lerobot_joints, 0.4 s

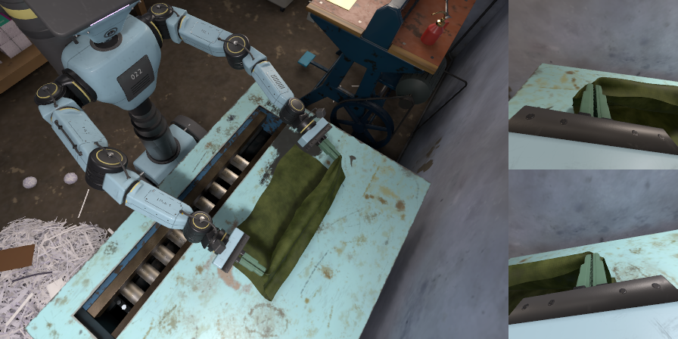R joints 99 17 -131 34 12 -7 -65, 832 -270 1017, 98 6 -17, 6 -100 2, 2. L joints 92 13 -107 35 -146 12 72, 829 177 1004, 97 -15 -20, -16 -99 -1, 3. Torso joints 173. Camera 814 -338 1803, -20 35 -91, 81 58 5
{"right_j1.pos": 98.9, "right_j2.pos": 16.8, "right_j3.pos": -130.8, "right_j4.pos": 34.4, "right_j5.pos": 12.0, "right_j6.pos": -7.2, "right_j7.pos": -64.8, "right_grip.pos": 2, "left_j1.pos": 92.4, "left_j2.pos": 13.3, "left_j3.pos": -107.3, "left_j4.pos": 35.1, "left_j5.pos": -145.7, "left_j6.pos": 11.9, "left_j7.pos": 72.0, "left_grip.pos": 3, "t1.pos": 173.2}

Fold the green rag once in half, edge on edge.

{"right_j1.pos": 103.3, "right_j2.pos": 20.3, "right_j3.pos": -138.3, "right_j4.pos": 40.8, "right_j5.pos": 14.4, "right_j6.pos": 3.2, "right_j7.pos": -64.1, "right_grip.pos": 3, "left_j1.pos": 101.0, "left_j2.pos": 16.0, "left_j3.pos": -127.3, "left_j4.pos": 43.3, "left_j5.pos": -92.8, "left_j6.pos": 7.8, "left_j7.pos": 36.5, "left_grip.pos": 3, "t1.pos": 170.9}
